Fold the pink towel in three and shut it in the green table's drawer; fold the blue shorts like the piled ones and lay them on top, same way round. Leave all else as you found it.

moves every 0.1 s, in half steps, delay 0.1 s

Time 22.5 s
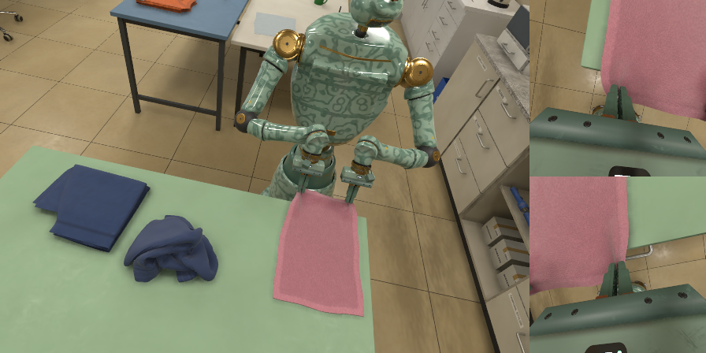C547 R568729448494592462401500516005e512697503 L614729440493592462402499517004e687694476

R510496553512500499500 L510498553512500499500
R510496553510502497500 L510498553512500497500
R508498554510502499500 L510496553510500497500
R509496552512500499500 L509496552510500497500
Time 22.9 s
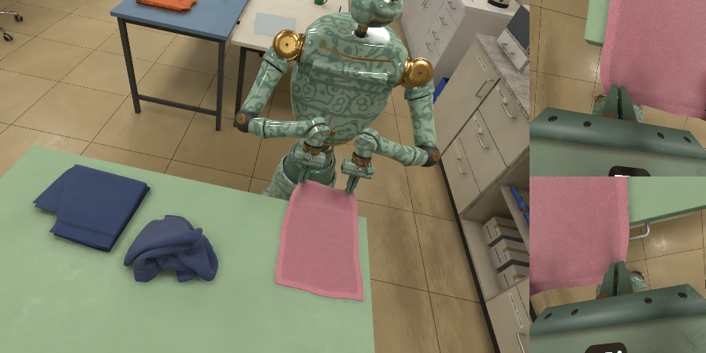C547 R570728460495595469401500516005e512699506 L616728452494595470402499517004e688695478

R509496552512500499500e486486489 L510498553512498497500
R509496552512500499500e479474477 L510498553512498499500
R508498548510500499500e480472475 L508496550510500499500
R505498532e489482483 L505498532508500498500
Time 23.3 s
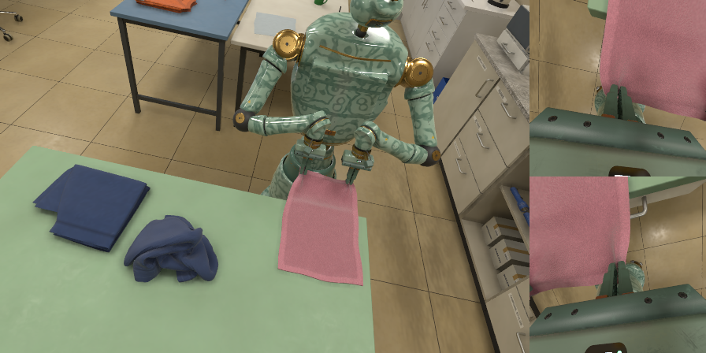C547 R572727471496597477401500516005e510697504 L618728463495597477401499517004e689695479

Re496494493
R500500500502500499500
R500500500
hold
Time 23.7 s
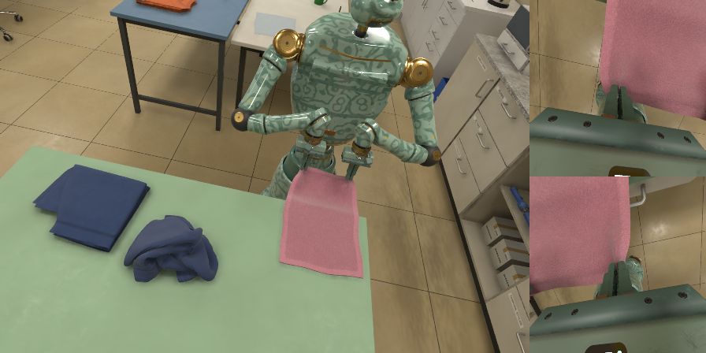C547 R573727475496598480401500516005e508695502 L618727467496598480401500517004e690695478

hold
hold
R498478492504500499500e491470469 L498476494502500499500e497476470
R498454486508500498500e485440442 L498454486506500498500e496446437
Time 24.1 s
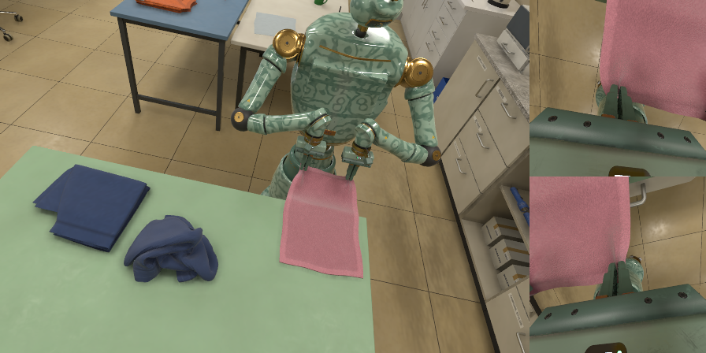C547 R573727475497598481401500516005e508695502 L618727467496598481401500517004e690695478

R497446482510500497500e483426436 L498444480510500497500e496430428
R496448480510502499500e486428444 L498446480510500499500e497424434
R495450474514502498500 L495448474514500498500e495432447
R494454466518500497500 L494454464518500497500e491448461
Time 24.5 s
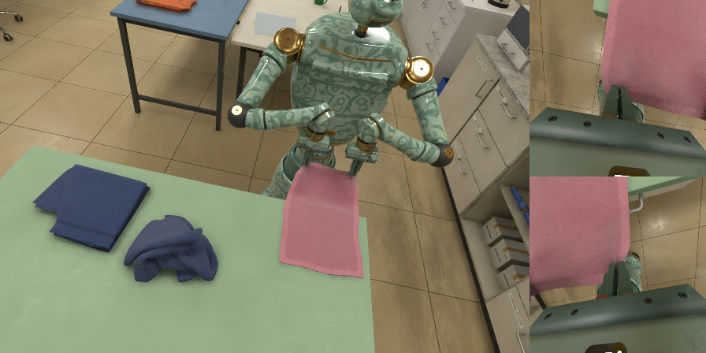C547 R572716471498599487401500517005e505681490 L618716463497599486401500517004e689682465

R493456460518500497500 L493456460518500497500e488456468
R493460462516500497500 L493460462516500497500e488460472
R498474478510500497500 L496472478510500499500e493474483
R500490494504500499500 L498490494e496492495
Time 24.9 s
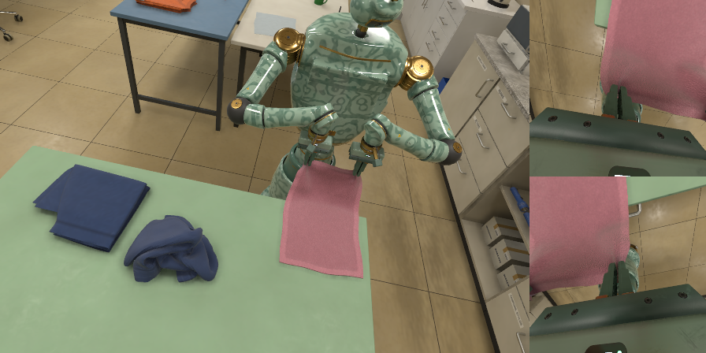C547 R571707463500600500401500517005e504671484 L616707455500600499401500517004e687671457

hold
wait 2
B501500500
B504500500
B508500500
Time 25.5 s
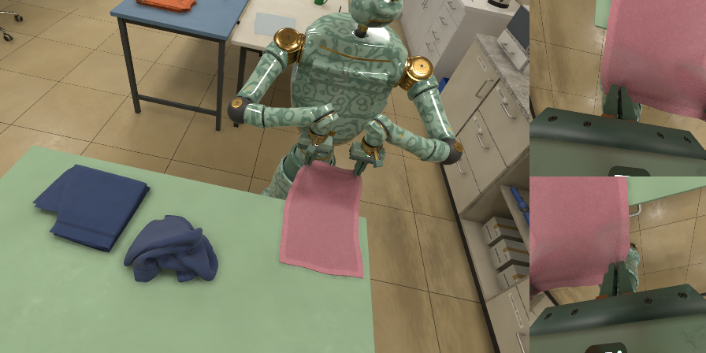C547 R571706463500600501401500517005e505670483 L616706455499600500402499517004e686670456

B513500500
B517500500
B520500500
B522500500
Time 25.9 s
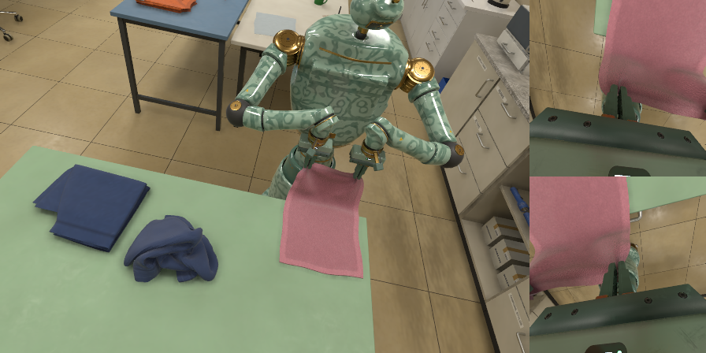C547 R570706458500600500401500517005e504670478 L615706450499600500402499517004e685670451

B524500500
B525500500
B525500501
B525500501
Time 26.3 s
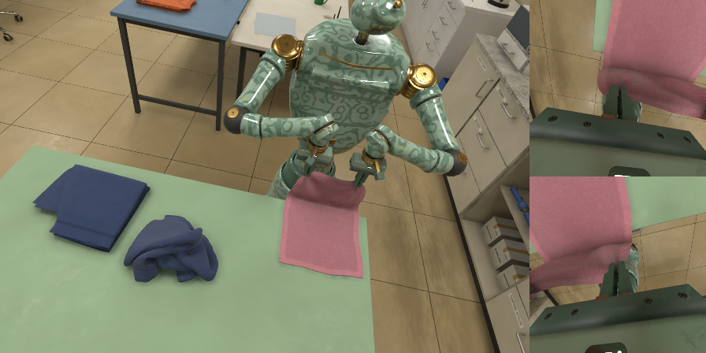C547 R568706448500600500401500517005e502670468 L614706440499600500402499517004e684670441

B524500500
B521500500
B518500500
B515500500
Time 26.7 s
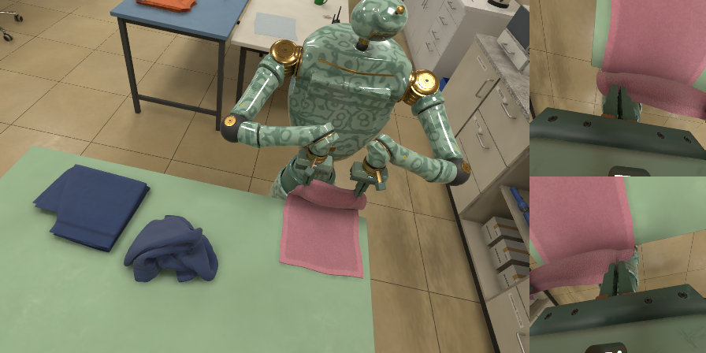C547 R567707437501600501401500517005e500670458 L612706430499600500401499517004e682670431

L501498502 B511500500
B507500500
hold
hold
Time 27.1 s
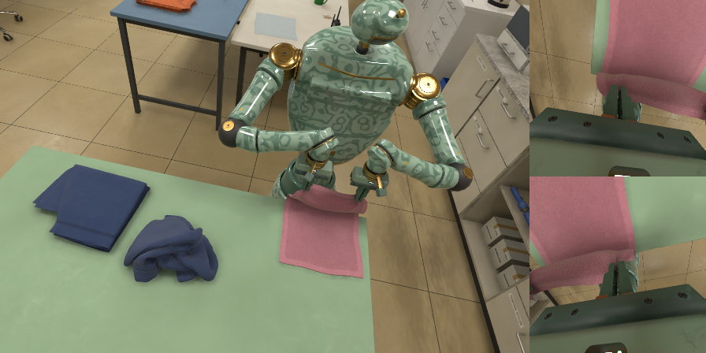C547 R566707432501600501401500517005e500670453 L611706425499600500401499517004e681670426

hold
hold
hold
R498506494512500499500 L498506494512500499500
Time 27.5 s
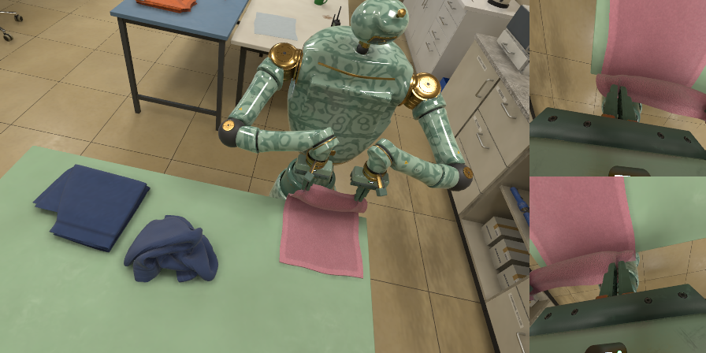C547 R566706432500600500401500517005e500670453 L611706425499600500401499517004e681670426

R497512490522500496500 L497512490524500495500
R496516487526500495500 L498516486527500494500
R496516487528500496500 L498514486528498496500
R497514488528500496500 L498514486526498496500
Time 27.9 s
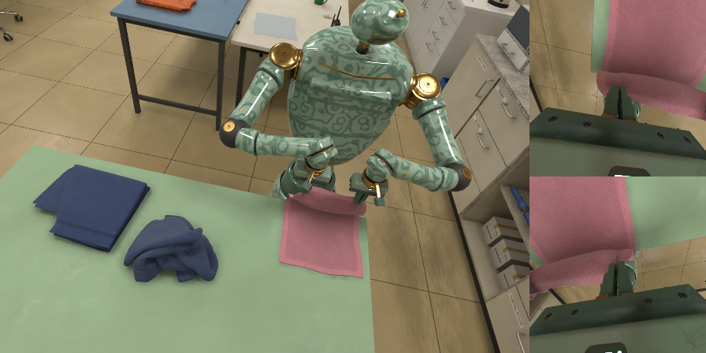C547 R565709430503599513401501517005e501671452 L611709423502599513402500517004e679670426

R499514488526500496500 L498514486526500495500
R496514487526500496500e521506492 L499516488527500494500e476504495
R496516487526500496500e521504492 L499516488526500495500
R498520492526500495500e519496488 L499518490526500496500
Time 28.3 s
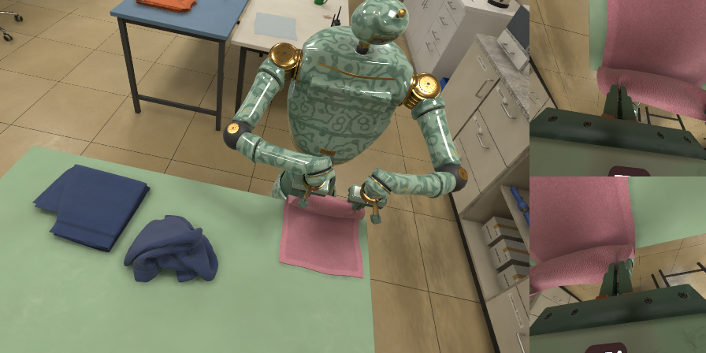C547 R565712427506594534401500517005e504671450 L610712420506594534401500517004e675670424

R499522496526500495500e517490487 L498522494526500496500
R499522496526500496500e523494487 L499524498526498495500e474490491
R499522496528500496500e530502487 L501524498526498495500
R499522496528500496500 L501522496526500496500
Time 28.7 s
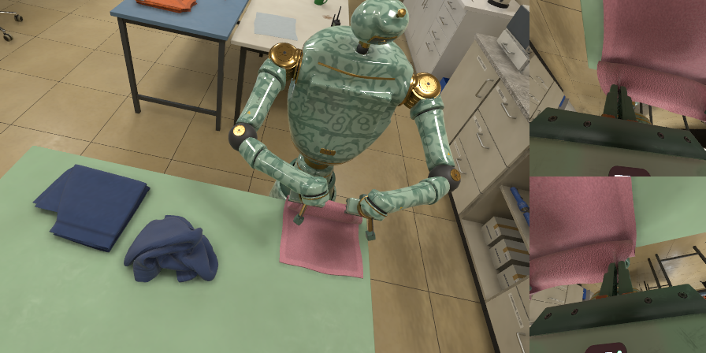C547 R565717425509585552401500517005e509670448 L610717418509585552401500517004e669670423

R499524498526500496500 L501524496528500496500
R499524498526500495500 L501522496526500495500e453490491
R498522499524500495500e541492484 L499520496524500495500
R498512499514500498500 L499512498
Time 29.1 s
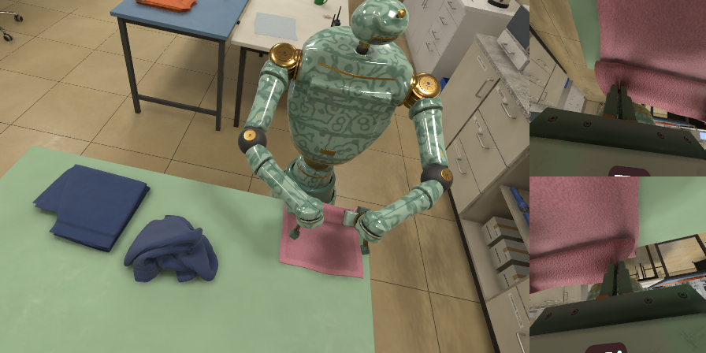C547 R564722425512572569401500517005e517671445 L610722417511572569401500516004e661669421

R499504498 L500504500504500499500
hold
hold
hold
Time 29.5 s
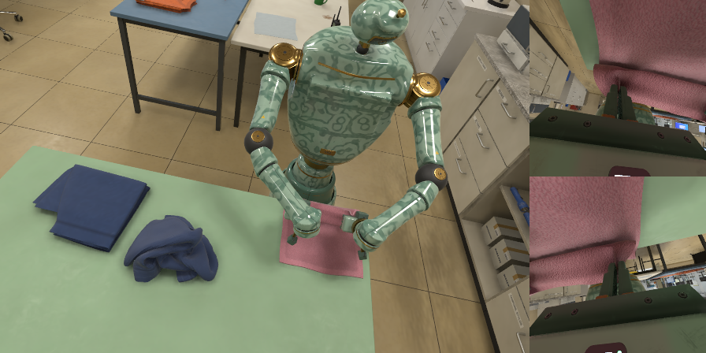C547 R564724424513567573401500517005e521669443 L610724417512567573401500516004e657669421

hold
hold
R501484512490500503500 L501486512490500501500
R504470520478500504500 L504472522480502502500
R504464526473500506500 L505464526474500504500
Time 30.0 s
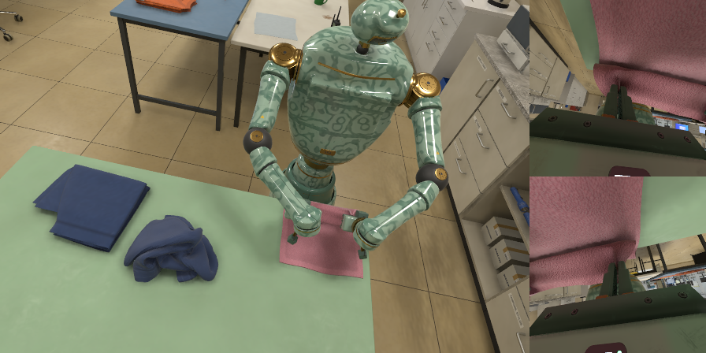C547 R565723425512569571401500517005e518669444 L610723417512569571401500516004e660669421

R504464526474500504500 L504462526474500505500
R505464524474500504500 L503464524474500505500
R505464524474500505500 L505466524476500503500
R504464526476500505500 L505466524476500503500
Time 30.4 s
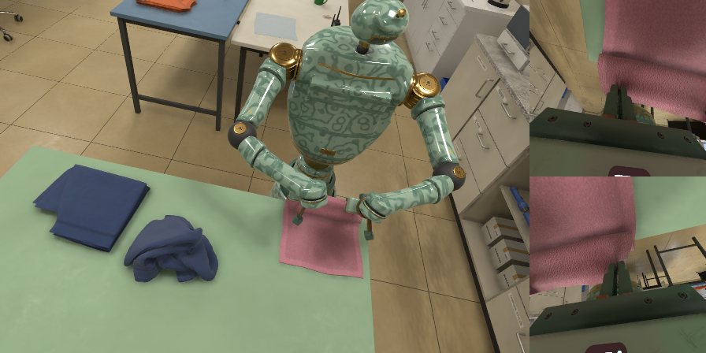C547 R565715430509583555401500517005e506667447 L611715423509583555401500517004e672666422

R503470524476498505500 L504468526476500505500
R504488526486498502500e486504508 L504486526486500502500
R506508527496500501500 L504508528
R504520528 L504520528
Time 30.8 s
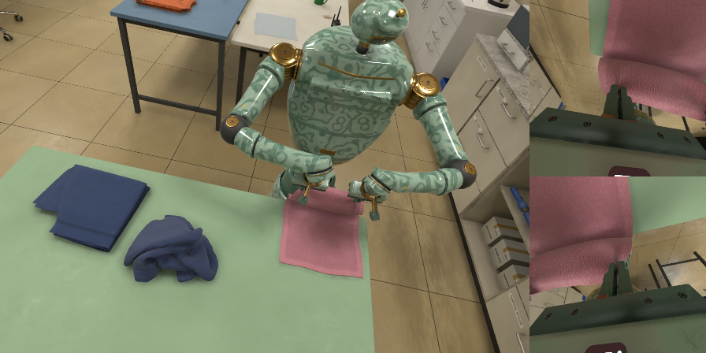C547 R566710436506591541401500516005e501664449 L612710428507591541401500517004e678663422

R504520528 L506520527e508524514
R505520530 L505520532
R506520527502500499500 L504522528
R502526514510500497500 L501524512508500500500
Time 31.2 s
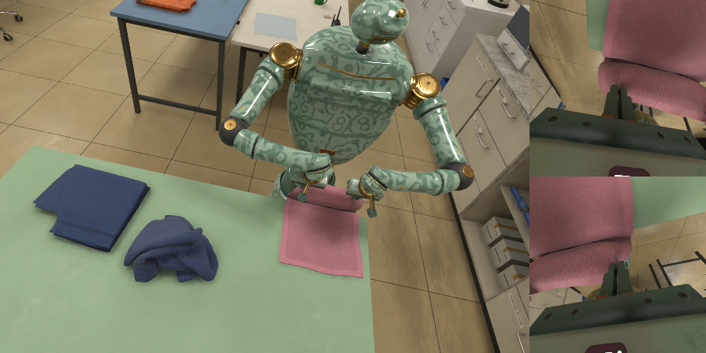C547 R567714442506591541401499516005e500668451 L613714434507591542401501516004e680668425

R499528498518500497500 L501526496518500497500
R497528490520500496500 L499528490520500496500
R497526488520500496500 L499528490520500496500
R498518486520500496500 L498518486518500497500
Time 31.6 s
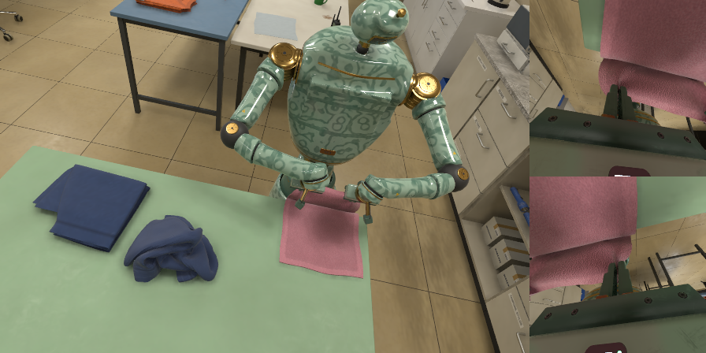C547 R567720442508586551401500516005e502672452 L613720434509586551401500517004e678671426

R497510482518500497500 L496510480518500497500
R496508478518500499500 L498508478518500497500
R496508480518500499500 L498508480518500497500
R496506480518500497500e528504488 L498506480518500497500
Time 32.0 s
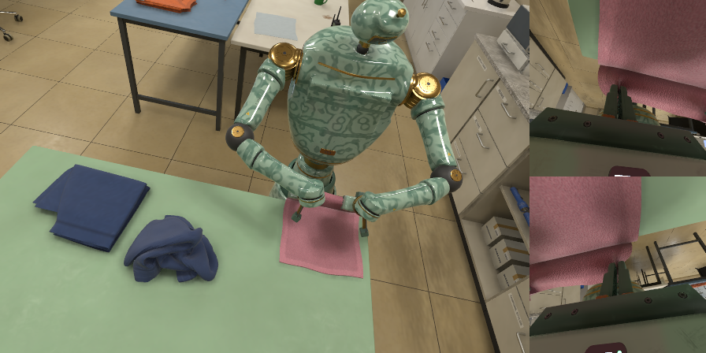C547 R567723438510577563401500516005e507672450 L612723431511577563401500517004e672671424

R496506480516500497500 L497506482516500497500
L497502488
R499500496502500499500 L501500496502500499500
hold
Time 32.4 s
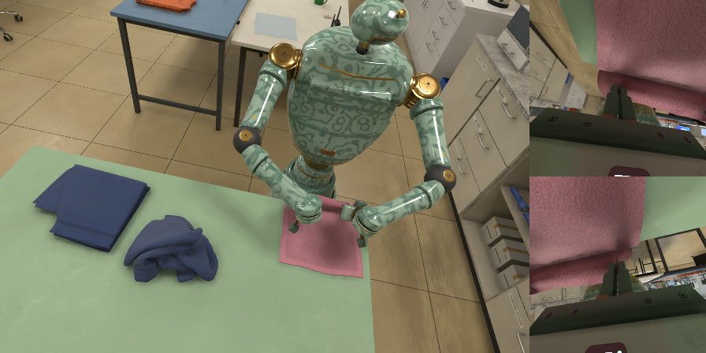C547 R566724434512569571401500517005e512673447 L611724427512569571401500517004e666671423

hold
hold
hold
R501498502
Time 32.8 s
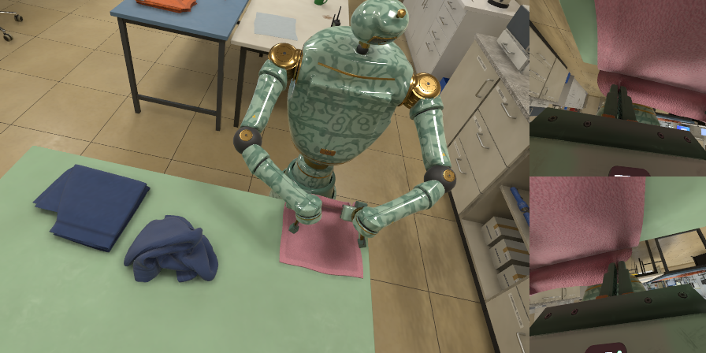C547 R566725434512569571401500517005e512673447 L611724427512569571401500517004e666671423

R500498500 L500500500
R497504490 L497504490
R496508480 L496508480
R495510474 L496512474
R496512472 L496512472
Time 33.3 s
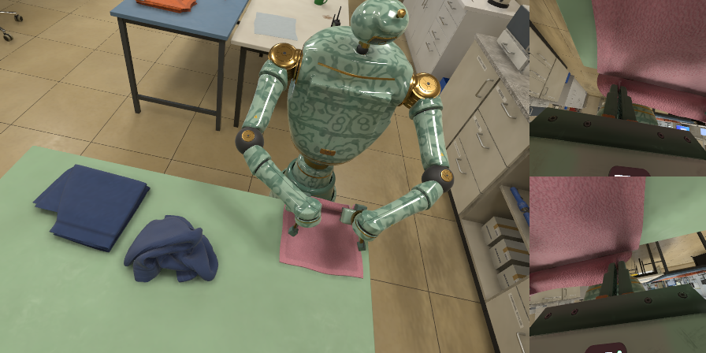C547 R565726431512569571401500517005e514673447 L611726424512569571401500517004e664671423

R496512472 L496512472
R496510474 L494510473
R495510474 L496510472
R495510474498498501500 L496510474
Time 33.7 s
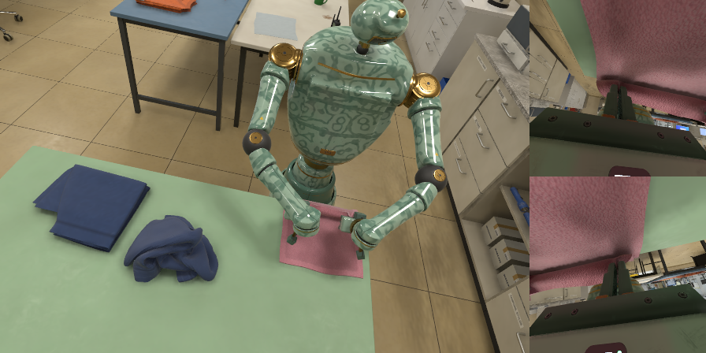C547 R565728425512569571401500517005e519672445 L610728417512569571401500517004e658671422

R497506484 L497508484
R498502494
R500500500 L501500502499500498500
L501498502
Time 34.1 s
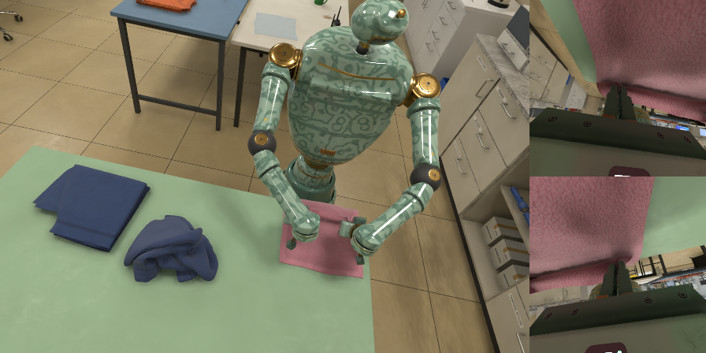C547 R564730422511570571401500516005e524672444 L609730415512569571401500517004e654671422

hold
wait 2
R494500500498500501509 L504500499498500501510
R489500499498502501522 L509500495496500501523
R487500500498502499500 L511500495
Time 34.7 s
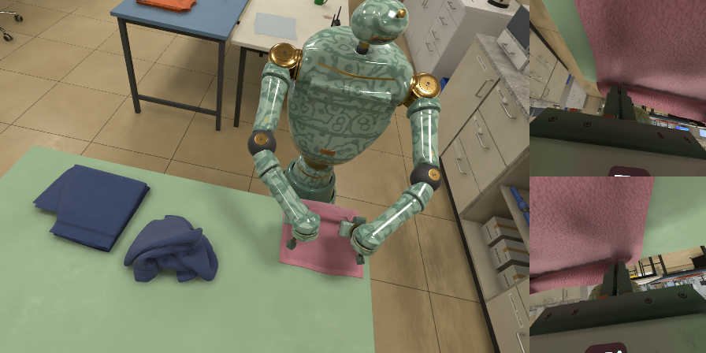C547 R564730422511570570401500516013e523672444 L610730414512570571401500517010e654671422

R489500499496500499513 L511500495496500501513e509506503
R487500500 L511500495e512508505
R489500499496500501500 L511500495496500501500
R492498488490500503500 L504498486490502501500
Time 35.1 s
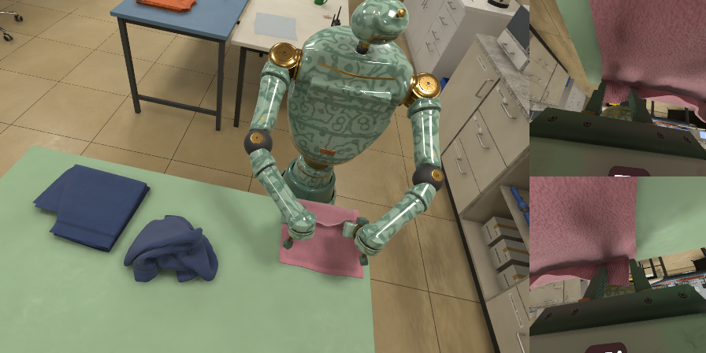C547 R561730422512572569401500516040e520672444 L612730413511571569401500516040e657672423

R493494477486500502500 L497494476484502503500
R494492473482500503500 L496494472482500503500
R495492470482500503500 L496494472482500503500
R495492470482500503500 L495492470482500503500
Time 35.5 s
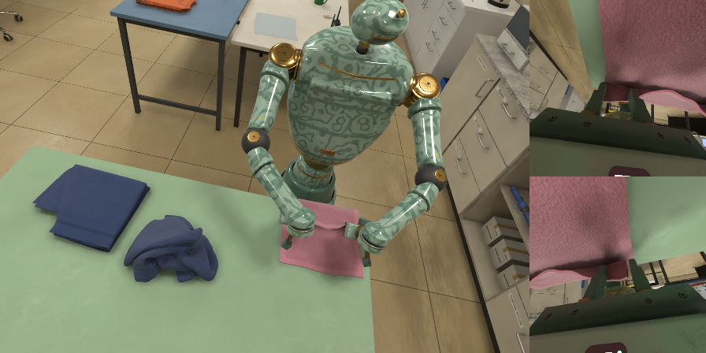C547 R559729417510578562401500517040e518671444 L612729408511578562401500517040e659671422

R495492470480500504500e495502504 L495490468480500504500
R494486464476500503500 L494486464476500505500
R494480460474500504500 L491480461474500505500
R495476456472500504500 L489476457472500504500
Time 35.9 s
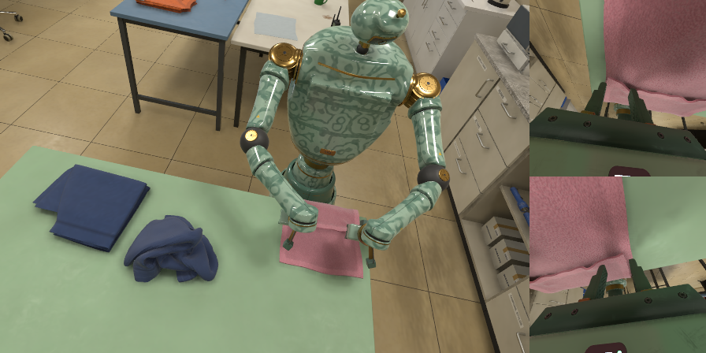C547 R558727410508587549401500517040e517670445 L611727401508587549401500517040e660670422

R495476456473500506500 L491476455472500504500
R493476456473500506500 L491476457472500504500
R495476456472500504500 L491476457472500504500
R495476454472500504500 L489476455473500506500
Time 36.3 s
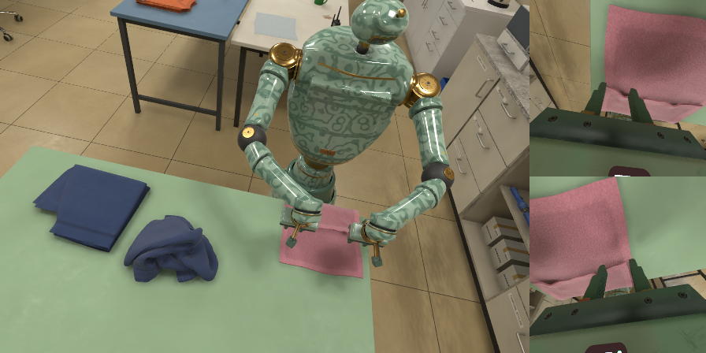C547 R557722400505595530401500517040e515668444 L609722391505595530401500517040e662667421

R494478458474500504500 L490478459474500505500e502502501
R497486476484500503500 L495486474484500503500
R498494492
hold
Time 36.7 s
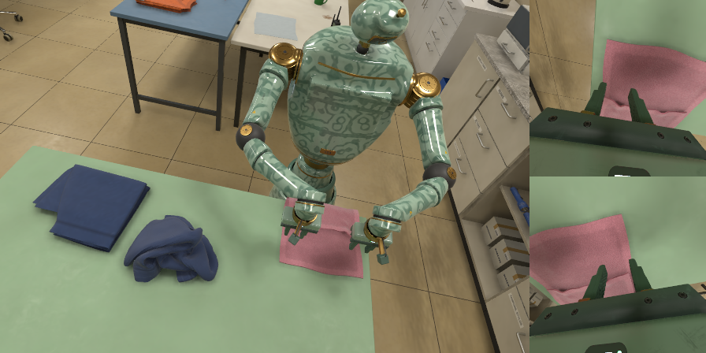C547 R556718392503599514401500517040e514666444 L607718383502599514401500516040e663667421

hold
R500514487 L501514489498502501500
R500530473498500501500 L500528477
R502536466 L498534471498500501500
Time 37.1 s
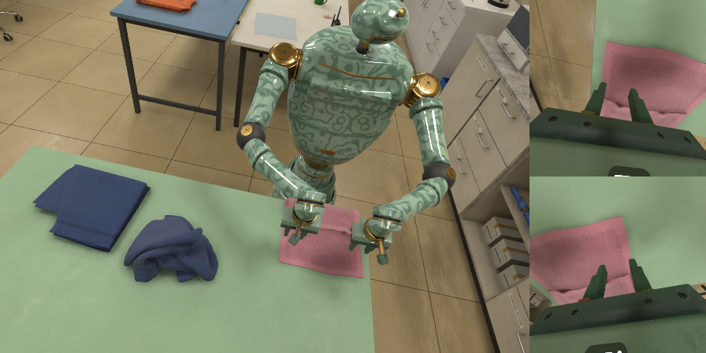C547 R556719391503599513401500517040e515666444 L607719382502599513401500517040e662667421

R500536465496500501500 L500534471496500499500
R500534465 L500532471
R501532468496500501500 L498530473496500501500
R500528479 L499528484496500501500
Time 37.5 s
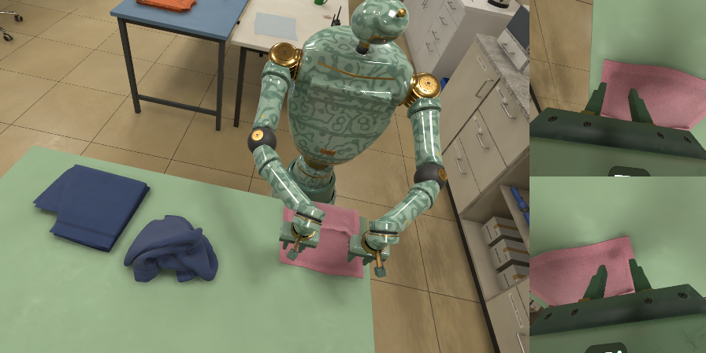C547 R556727383502599512401500517040e525667442 L607727376502599512401500517040e656669422

R500522492 L500524494
R499520498 L499520498
R499518498 L499516498
R500510500 L500510500
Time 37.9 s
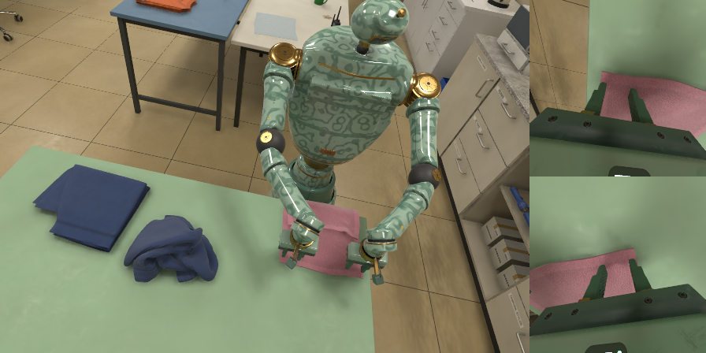C547 R556733380502599511401500517040e530667441 L607733373502599510401500517040e652671422

hold
hold
hold
R500500500
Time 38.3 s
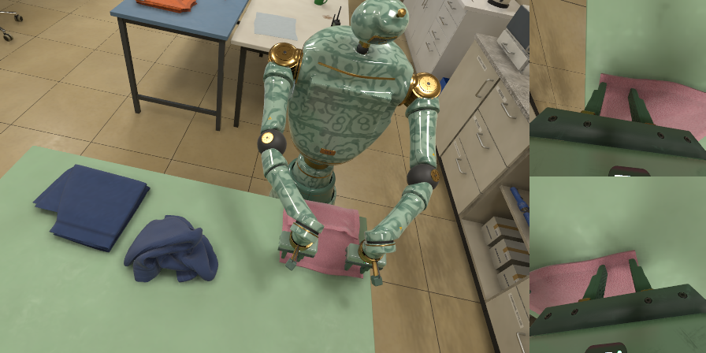C547 R556734380502599511401500517040e531668441 L606734373502599510401500517040e652671423

hold
hold
R501502502 L500502500
R501504502 L500504500
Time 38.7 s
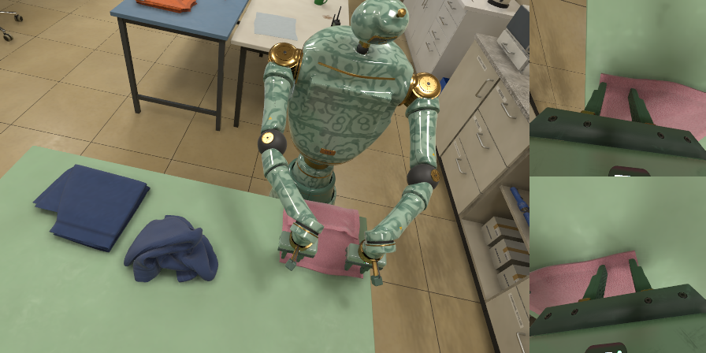C547 R556734380502599511401500517040e531668441 L607734373502599510401500517040e652671423

R500506500 L501506502
R500504500 L501504502
R501504502 L501504502
R501506502
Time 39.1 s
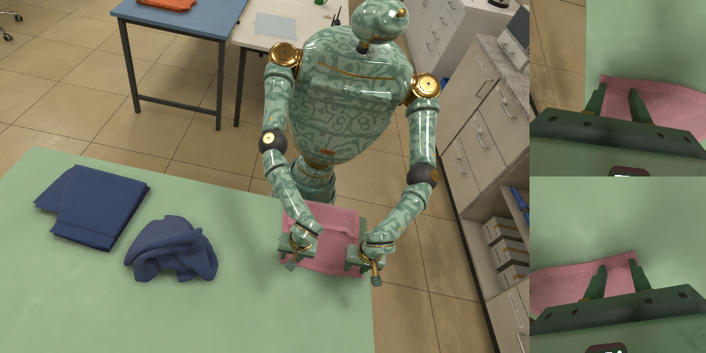C547 R556735380502599510401500517040e532668441 L607735373502599510401500517040e652672423

R500506500 L501504502
R501506502500500500494 L500504500500500500493
R502504501 L498504501
R502504501500500500492 L498504501501500498495
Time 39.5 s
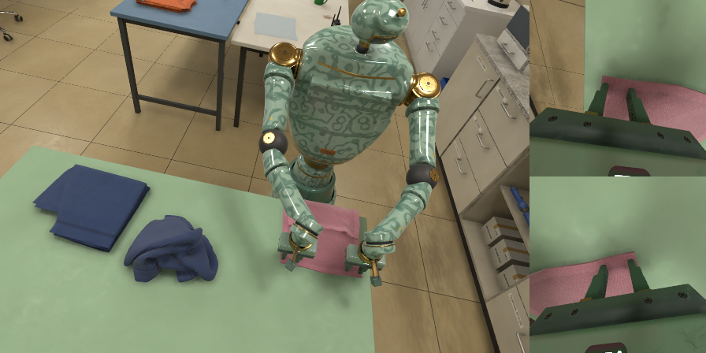C547 R556736380502599510401500517034e532668441 L606735373501600510401500517033e652672423

R502506501 L499504502
R502506501500500500495 L499504502500500500495
L496506501
R502506501502500501494 L496504501500500500494
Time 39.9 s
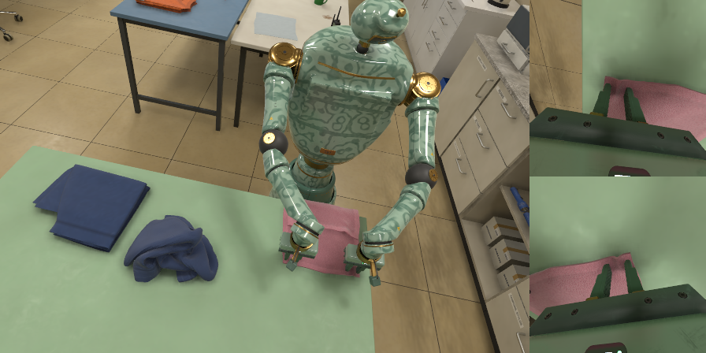C547 R557736379502600510401500517024e532668441 L606735373501599510401500517024e651672423

R504506501 L496504501
R504506501500500500495 L498506501499500498495
R504504501 L496504501
R502504501502500499495 L496504501502500499495
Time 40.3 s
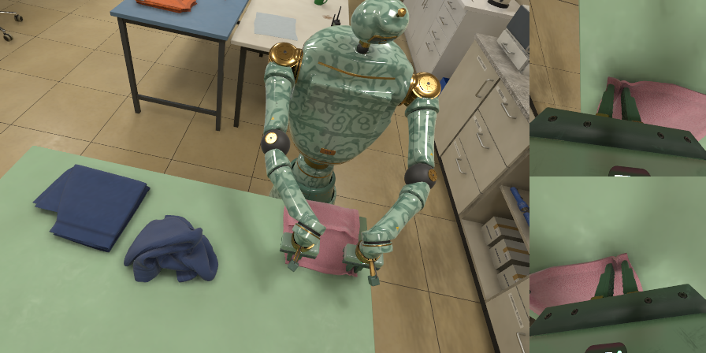C547 R557736379502600510401500517014e533668441 L605735373502600510401500517014e650672423

R504506501
R504506501500500500497 L498504501500500500497
R504504501 L496506501
R504506499
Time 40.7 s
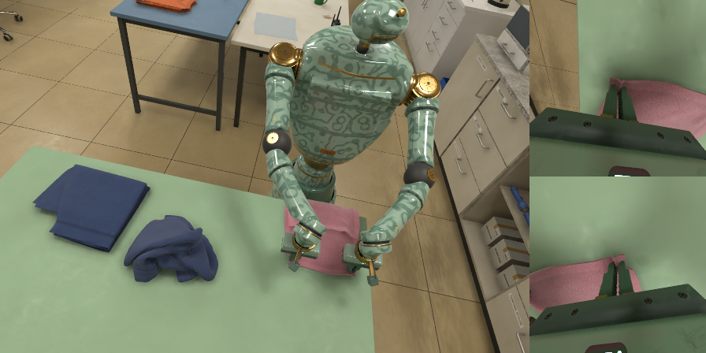C547 R558735379501599510401500517006e535667441 L604735373502599510401500517005e649671423

L496504501
R504504501
L497504503500500500490
hold
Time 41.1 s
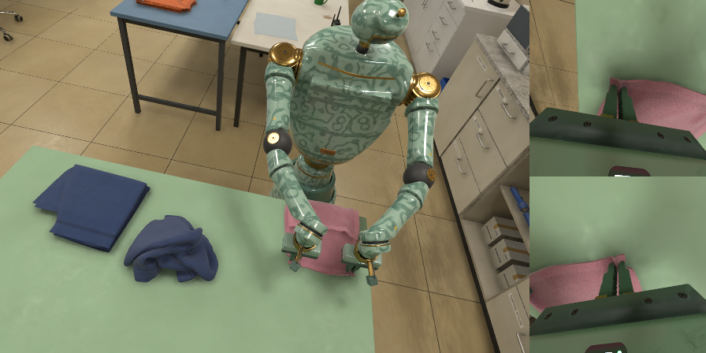C547 R558735379501599510401500517006e535667440 L604735373502599510401500517004e649671423

hold
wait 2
R501500496492500500500 L501500496494500502500
R498494492486500502500 L502494491486500502500
R496490493482500501500 L501490489482498503500
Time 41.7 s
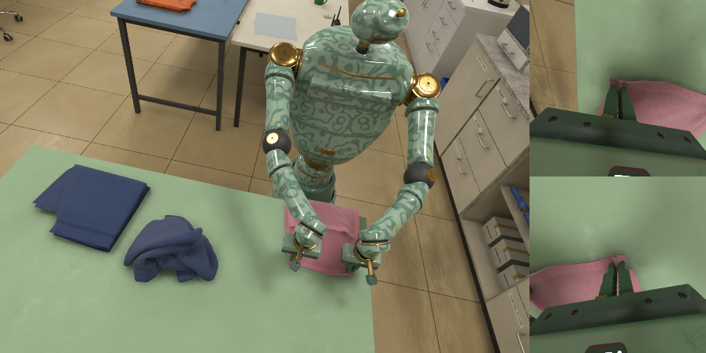C547 R559735379501600508401500517005e533668441 L603735373501600508401500517004e650672423

R498488492482500501500 L499488490482500503500
R497490488482500503500 L496490487484500503500
R497494484484500503500 L497494482484500503500
R496498480486500502500 L496498480484500503500
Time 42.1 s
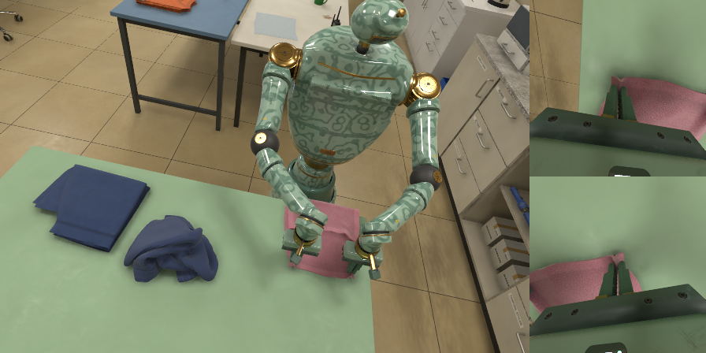C547 R558733377499600495401500517005e525671443 L603733371499600495401500516004e656673423

R496498480484500503500 L496498480484500503500
R496498480484500503500 L496498480484500503500
R497494484484500501500 L497494484486500502500
R499476498486500502500 L502478499488500501500
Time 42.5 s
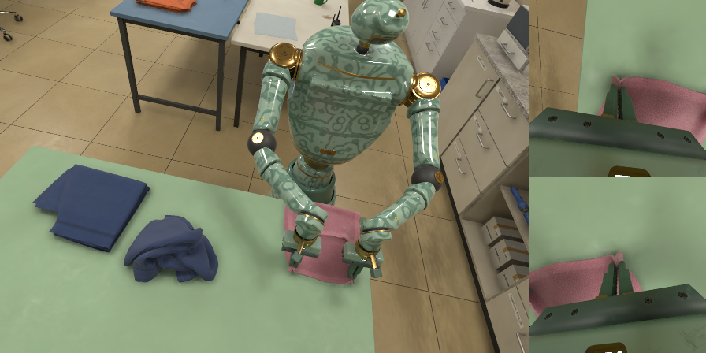C547 R557733372497599484401500517005e523671444 L602733366497599484401500516004e657674424

R502458514490500501500 L503458516488500501500
R504446522490500501500 L503446524490500501500
R505446524490500503500 L503448524492500502500
R505452532490500503500 L505452532492500502500
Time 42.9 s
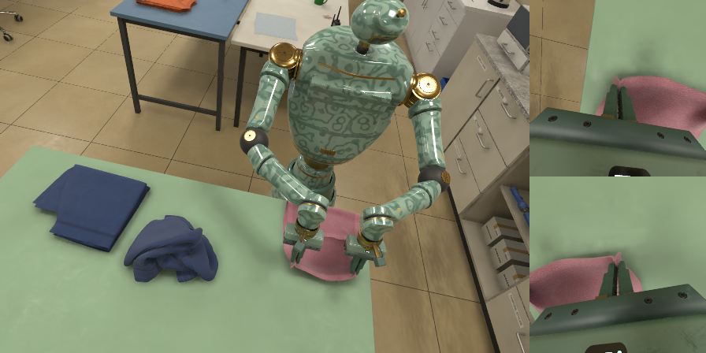C547 R557725374497597475401501517005e516671445 L603725368496597475401500516004e664673424

R506458540490500501500 L508458541490500501500
R507462546490500501500 L507460546490500501500
R508464548490500503500 L505462546490500501500
R508472548488500503500 L508472548488500501500
